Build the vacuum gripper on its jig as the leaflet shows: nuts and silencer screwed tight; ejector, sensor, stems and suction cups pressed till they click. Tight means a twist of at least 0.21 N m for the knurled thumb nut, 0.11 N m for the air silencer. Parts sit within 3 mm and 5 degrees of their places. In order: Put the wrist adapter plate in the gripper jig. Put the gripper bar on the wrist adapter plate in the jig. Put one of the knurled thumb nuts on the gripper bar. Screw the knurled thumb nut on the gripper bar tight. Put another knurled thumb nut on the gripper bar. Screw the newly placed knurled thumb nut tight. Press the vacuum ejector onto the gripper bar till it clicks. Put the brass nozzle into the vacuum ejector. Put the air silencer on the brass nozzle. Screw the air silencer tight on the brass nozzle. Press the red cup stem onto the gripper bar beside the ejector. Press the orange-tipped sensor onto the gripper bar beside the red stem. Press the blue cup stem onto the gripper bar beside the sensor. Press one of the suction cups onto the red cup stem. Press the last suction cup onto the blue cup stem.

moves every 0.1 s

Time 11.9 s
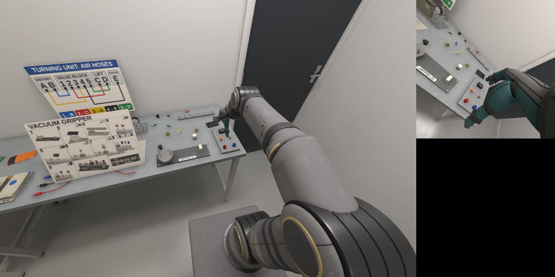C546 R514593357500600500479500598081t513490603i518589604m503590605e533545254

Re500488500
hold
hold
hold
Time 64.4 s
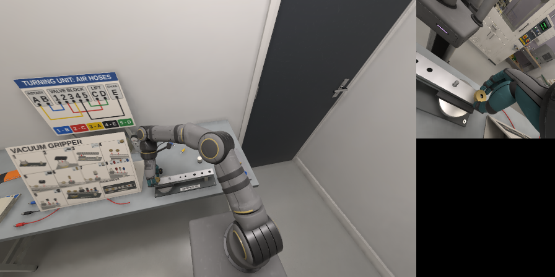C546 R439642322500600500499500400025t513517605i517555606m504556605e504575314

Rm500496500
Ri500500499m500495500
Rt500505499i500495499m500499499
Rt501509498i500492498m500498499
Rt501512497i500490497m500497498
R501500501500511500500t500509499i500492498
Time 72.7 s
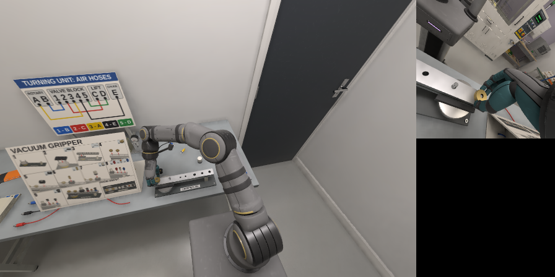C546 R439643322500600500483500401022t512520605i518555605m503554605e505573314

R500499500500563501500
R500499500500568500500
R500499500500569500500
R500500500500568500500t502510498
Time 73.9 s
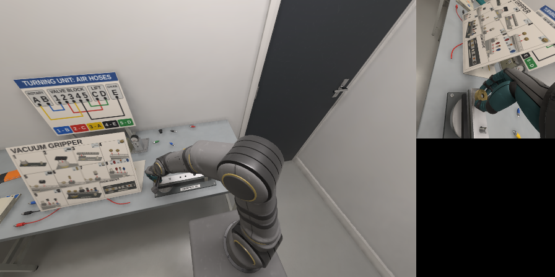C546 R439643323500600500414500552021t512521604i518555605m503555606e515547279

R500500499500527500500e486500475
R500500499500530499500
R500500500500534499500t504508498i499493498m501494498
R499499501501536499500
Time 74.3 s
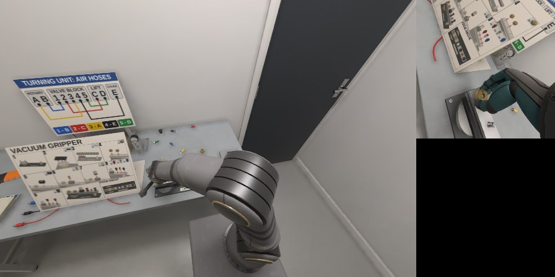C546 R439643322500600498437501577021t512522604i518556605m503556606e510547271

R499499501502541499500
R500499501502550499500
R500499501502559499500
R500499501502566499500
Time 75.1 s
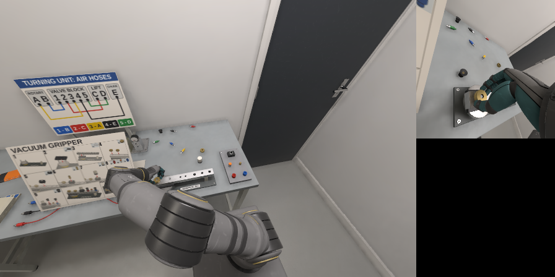C546 R439643323498600500561501579021t513520604i518555605m504554605e487560262

R500499499500560498500
R500499499500540498500
R500499499500520499500
hold
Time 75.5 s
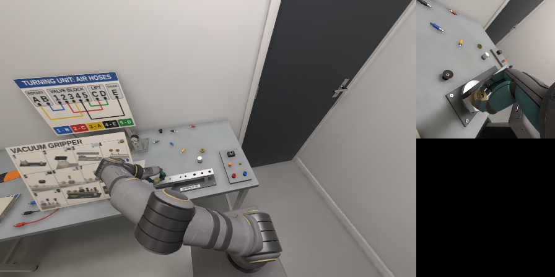C546 R440643323500600500589500545021t513520604i518555605m504554605e478569266

hold
hold
R499499500499498500500t501508499i499495499m500497499
R499499500500496500500t500503499i500498499m500499499
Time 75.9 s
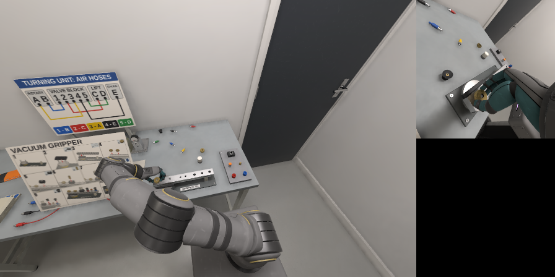C546 R439643323499600500589501545021t514521604i518555605m504554606e478570266

R500499500500490500500t500499500i500500499m500501500
R500499500500482499500t500498500i500501500
R500499500500465499500t500498500i500501500m500501500
R499499501500447500500t500497500i500502500m500502500
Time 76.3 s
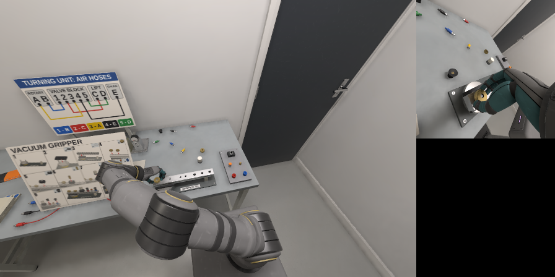C546 R439643323500600500576500565026t514519604i518557605m504556606e481567264

R499499500500435500500t500495500i500504500m500505500
R500499500500429500500i500506500m500508499
R500500499500428500500t499498500m500506499
R500500499500427500500m500503500
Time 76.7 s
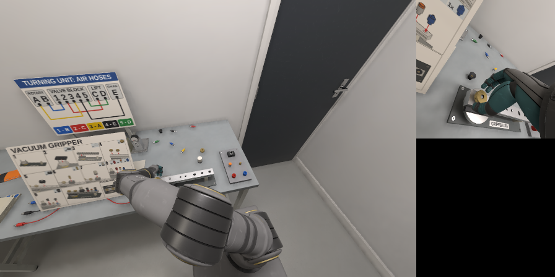C546 R439643323500600500509500600036t513515604i518563605m503563605e494555262

R500500498500428500500
R501501498500431500500
R501500498500442500500
R501499500500455501500
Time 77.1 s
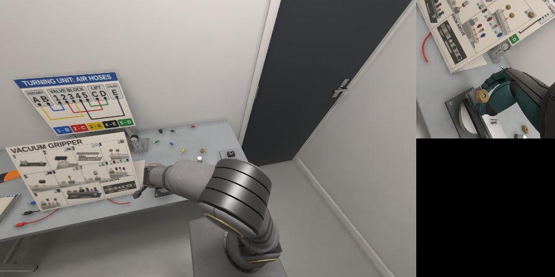C546 R439643322501600499439501579036t513515604i518564605m503564605e507548268

R501498501500466501500
R501498502500471501500
R501498502500473501500
R501498502500471501500e515501526
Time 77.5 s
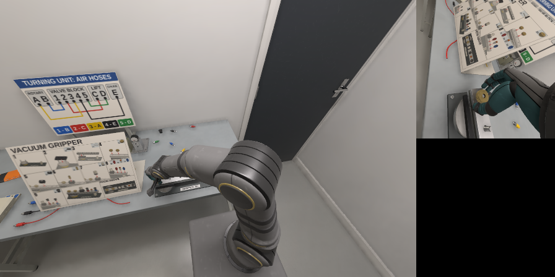C546 R439643322501600500416501555036t513515604i518564605m503564605e513547276

R501499501500468500500
R500499501500465501500
R499498501500464501500
R499498501499457501500
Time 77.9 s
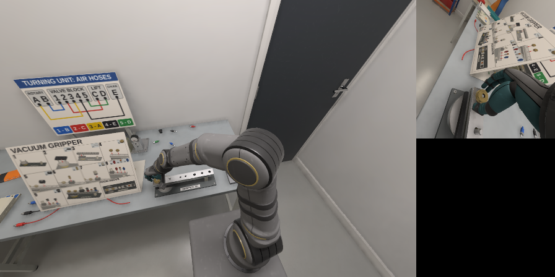C546 R439643322501600500402501520036t513515604i518564605m503564605e518549285

R500498500499445501500
R501499500499435501500
R502499501499430501500
R502500502499428501500e483537547
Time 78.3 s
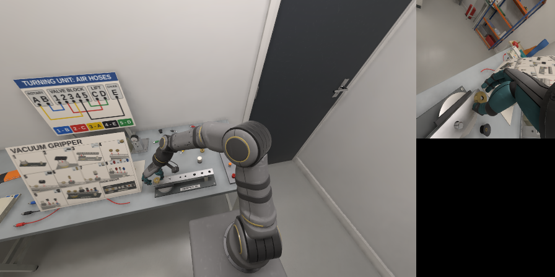C546 R438642322500600500412500452036t513515604i518564605m503564605e519555300

R503501502500427500500
R503501502500427499500
R503501502500428499500t500501500m500499500
R503501502500441499500t500505500i500495500m500495500
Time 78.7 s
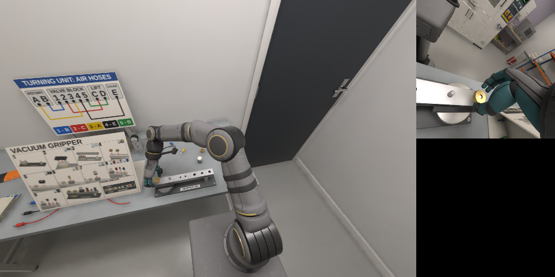C546 R439642322499600500474499403035t513515604i518563605m503563605e510568312

R502502501500461499500m500495500
R502501501501480499500t500504500i500495500m500495500
Rt500504500i500495500m500495500
Rt500498500i500495500m500495500
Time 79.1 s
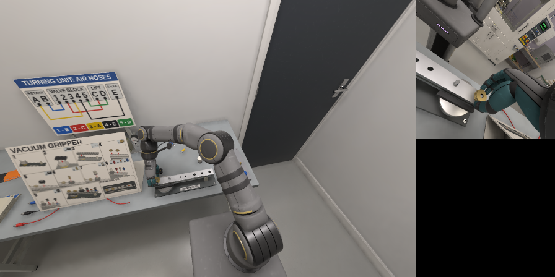C546 R439642322499600500499500400025t513519604i518557605m504556605e503575314

R501500500t500498500i500495500m500495500
Ri499500500m500495500
Rt500501500i500499500m500499500
Rt500506499i500496499m500499499
Rt500509499i500494499m500498499
Rt500506499i500495499m500498499
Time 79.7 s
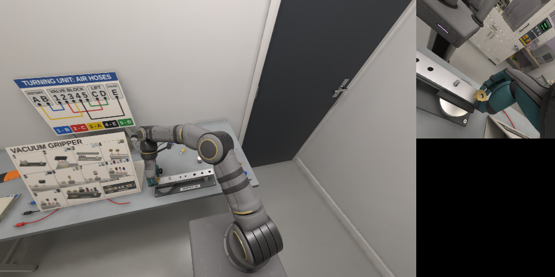C546 R439643322500600500499500400022t513520604i518555606m503554606e503575314

Rt500506499m500497499
R501500500500505500500
R501500500500524500500i499495498
R501500500500544500500
R500499500500560500500
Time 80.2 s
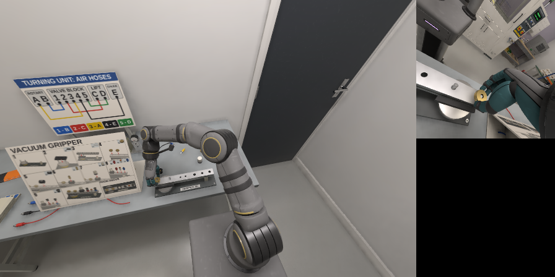C546 R439643322500600500479500402022t512519604i518554605m503553605e507571313

R500499500499566500500t502507499
R500499500499568500500t502508499i500495499
R500499500499569501500t502510498i500494499
R501500500500569500500t502511498
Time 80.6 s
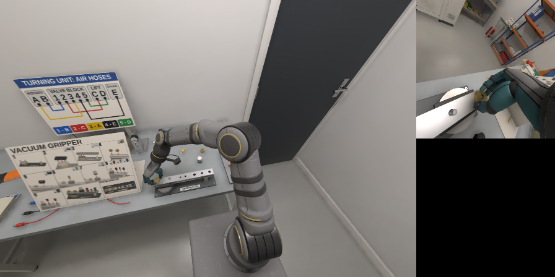C546 R439643322500600500418500442022t512519604i518553605m503553605e517559304

R501500500500568500500t502512497i499493498m500496498
R501500500500563500500
R501500500501558500500
R501500500501551500500
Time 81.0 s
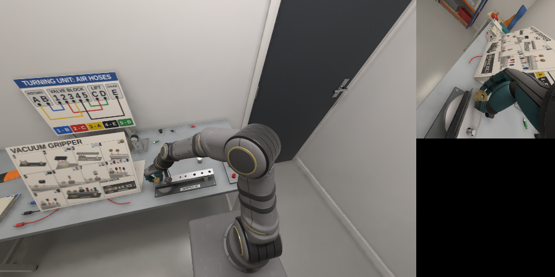C546 R439643322501600499401501511021t511520604i518554605m503554605e519550289

R501499500501541501500t504510498i500492498m501495499
R501499500500534501500
R501499499500529501500
R500500499500527500500e485499474
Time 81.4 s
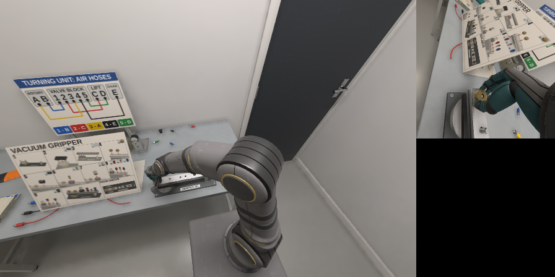C546 R439643323500600499415500552021t512521604i518554606m503554606e514547278

R500500499500529500500
R500500499500533499500
R500499500501536499500e481504476
R500499500502540499500
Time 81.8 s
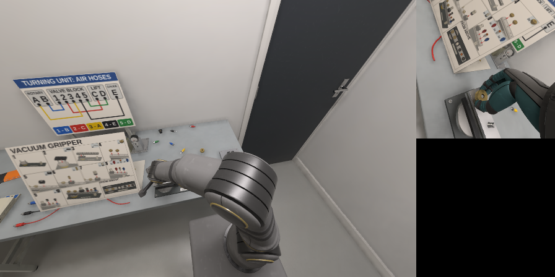C546 R439643322500600498438501578021t512521604i518555606m503555606e509548269

R500499501502548499500
R500499501502558499500
R500499500501565499500
R501499500501568499500
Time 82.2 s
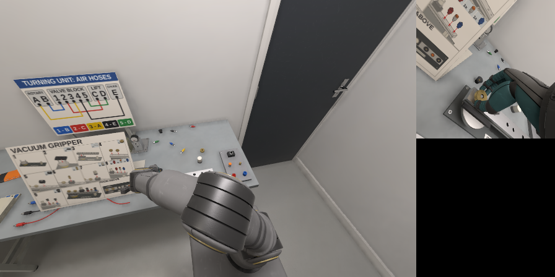C546 R439643323500600499492501600021t513520604i518554606m503554606e500552264

R501499499501568499500
R501500499501568499500
R500500499500569499500
R500500499500565499500
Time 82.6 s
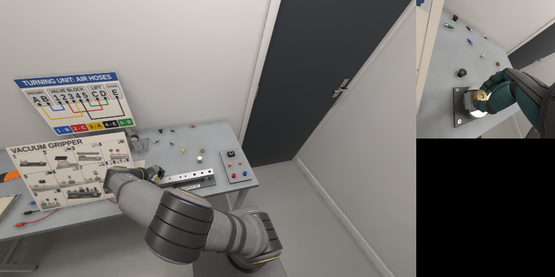C546 R439643323499600500564501577021t513520604i518554606m504553606e485562263

R500500499500547499500
R500500499500526499500
R500499499t504510498
hold
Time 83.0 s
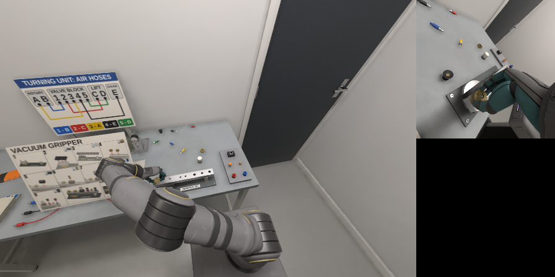C546 R439643323500600500589500545021t513520604i518554606m504554606e478569267

hold
hold
R499499500499498500500t501505499i499495499m500497499
R500499500499495500500t499500500i500499500m500500501
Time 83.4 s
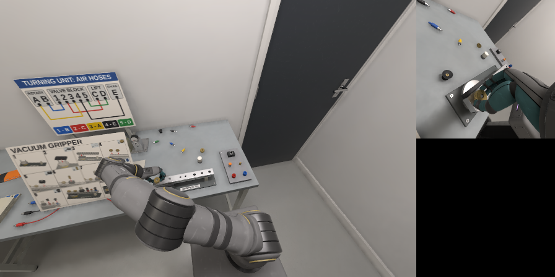C546 R439643323500600500590500545021t514520604i518555606m503554606e478569267

R500499500500490500500t500499500i500501500m500501500
R500500500500482499500t500498500i500501500m500502500
R499499500500465499500t500498500i500502500
R500499500500448499500t500497500i500502500m500503500
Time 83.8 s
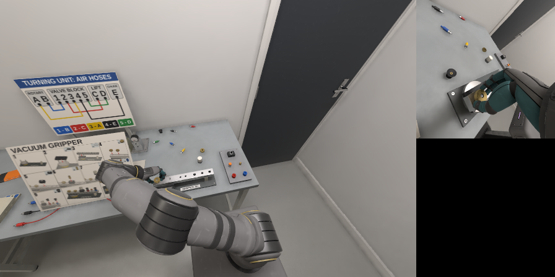C546 R439643323500600500580500560026t513518604i518557606m503556606e481567265

R499499500500435500500t500494500i500508499m500509499
R500499499500429500500t500497500i500507499m500508499
R500500499500427500500i500504499m500505499
R500500498500427500500t499501500m500501500
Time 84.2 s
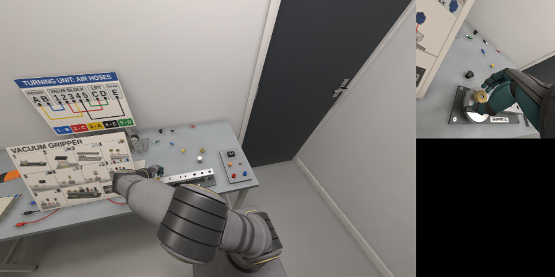C546 R439643323500600500518500598037t513514604i518564605m503564605e494555263

R500500498500428500500
R500501498499431500500
R501500499500442501500
R501499501500456501500
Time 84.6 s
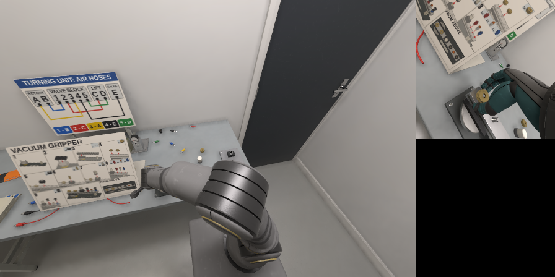C546 R439643322501600499444502583036t513515604i518563605m503564606e508548269

R501498502500466501500i499500500
R501498502500472501500
R501498502500473501500
R501498501500471501500e515501526
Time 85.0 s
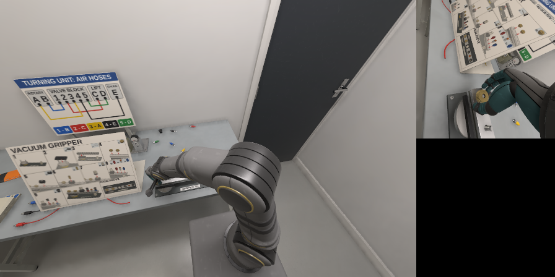C546 R439643322501600500419501558036t513515604i517564605m503564606e513547276

R501499501500468500500
R500499500500465501500
R499498501500464501500
R499497501499457501500
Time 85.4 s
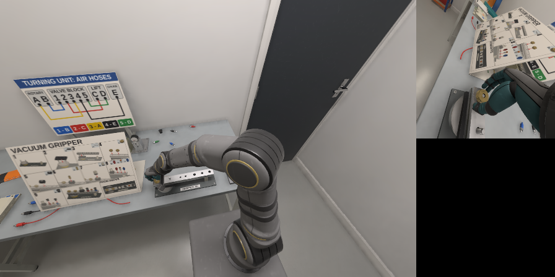C546 R439643322501600500403501525036t513515604i517564605m503564606e518549286

R500498501499445501500e507518544
R501499501499435501500
R502499501499430501500
R502500501499428501500
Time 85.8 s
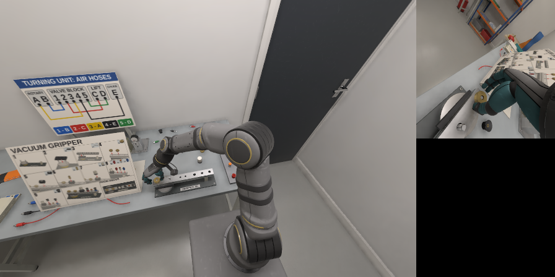C546 R439643322500600500408500461036t513515604i517564605m503564606e519555300

R503501502500428500500
R503502502500427499500
R503502502500428499500m500499499
R503501502500441499500t500505500i500496500m500494499
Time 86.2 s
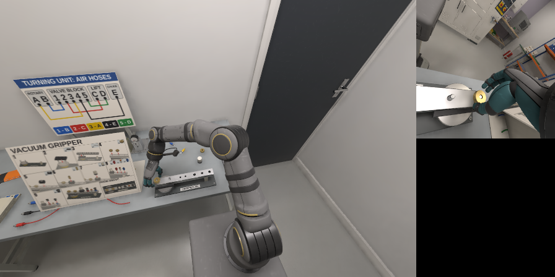C546 R439642322499600500465499406036t512515604i517564605m503564605e510569313

R502501501500461499500m500495500
R502501501501480499500i500496500m500496500
Rt500504500i500496500m500496500
Rt500499500m500495500
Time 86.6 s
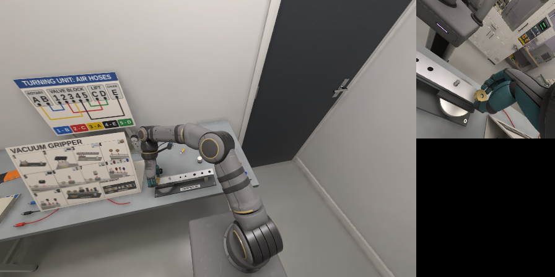C546 R439643322499600500499500400026t513519604i517559605m503558605e504575314

Ri500496500
Ri500496500m500495500
Rm501500500
Rt500505500i500499500m500499500
Rt501511498i500496499m500498499
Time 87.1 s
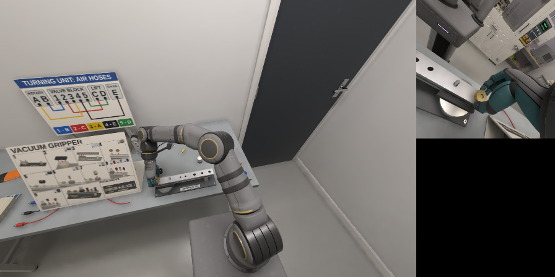C546 R439643322500600500499500400023t513519605i517556605m503554605e504575314

Rt501515496i500492497m500495498
Rt501509498i500494498m500496498
R501499500500505500500t500508498
R501499499500523500500
R500499499500544500500m500497499
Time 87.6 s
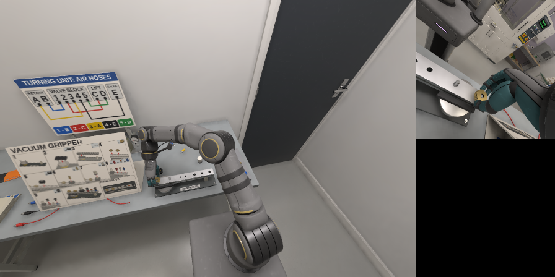C546 R439643322500600500493500400021t513520604i518555605m503554605e505574314

R500499499500560500500
R500499500499567500500
R500499500499568500500t502511498
R500499500499568501500t502512497
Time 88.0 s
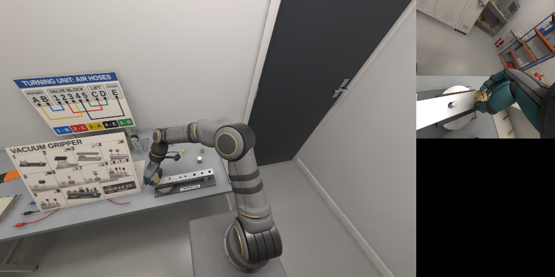C546 R439643322500600500431500428021t512519604i518554605m503553605e516562308

R500499500500568501500t502514497i499494498
R501499500500568500500t503515496m501497499
R501499500500563500500
R501500500501558500500t503514497
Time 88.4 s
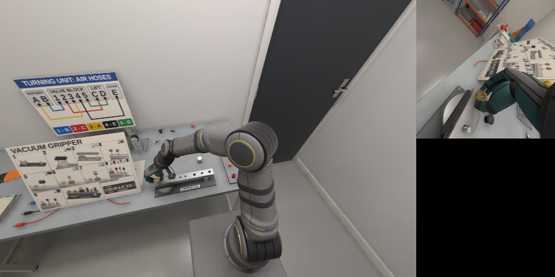C546 R439643322501600499400501495021t511521604i517554605m503554605e520552294

R501499500501550500500i500493498m500495498
R500499500501541500500t503512497i500492498
R500499500500533501500
R500499499500529501500
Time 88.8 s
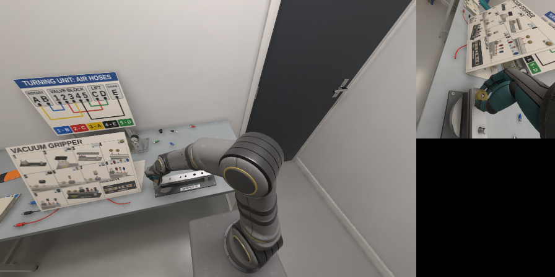C546 R439643323501600500411501545021t512522604i518555605m503555605e515548280

R500499499500527500500e486499473
R500499499500528500500
R500499500501532499500
R500499500501535499500e481504476
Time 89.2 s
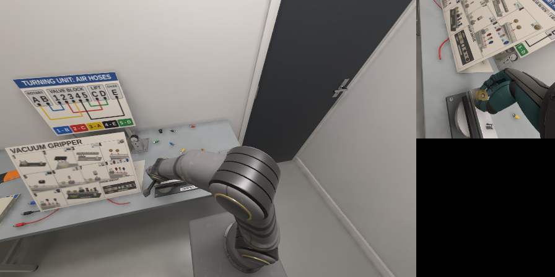C546 R439643322499600498429501571021t511522604i518556605m503555605e511547272

R500498501502539499500
R500498501502547499500t505511498i499490498m501493498
R500498502502557499500
R500498501502564499500
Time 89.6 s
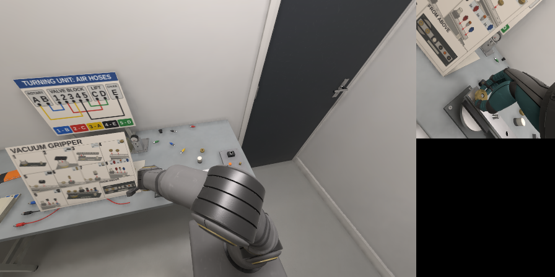C546 R439643323499600498472501596021t512522604i518555605m503555605e503550265

R500499501502567499500
R501499500501568499500
R501499500500569499500
R502499499500569499500t506513496i499492497m500495498
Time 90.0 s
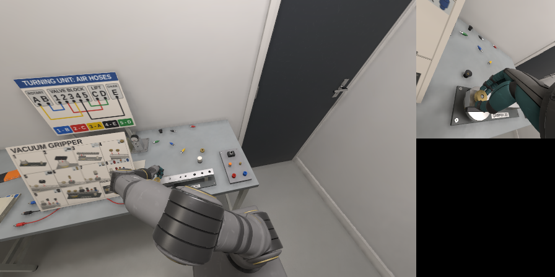C546 R439643323499600500546501589021t509521604i518554605m504554605e489559262

R501499499500566499500
R500500499500549498500t509514496i499493497
R501500498499528499500
hold
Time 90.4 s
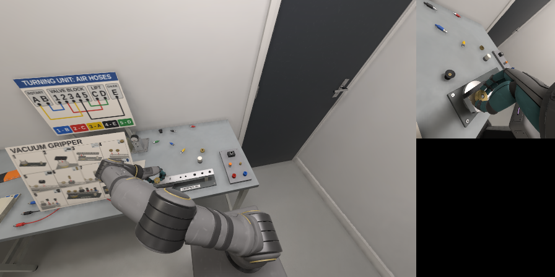C546 R439643323500600500588500547021t511521604i518555605m504555605e479569266

hold
hold
R500500500500499500500t505510498i499492498m500495498
R500501499500496500500t502504499i500497499m500498499
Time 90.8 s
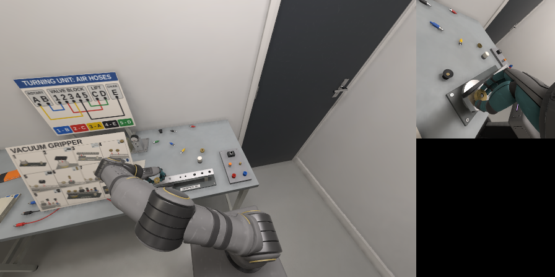C546 R439643323500600500589500546021t511521604i518556605m504555605e478569267

R500501499500491500500t500499500i500501500m500501500
R500501499500483500500t500499500i500501500m500501500
R500500500500469500500t500498500i500501500m500502500
R500500500500455500500t500497500i500501500m500502500
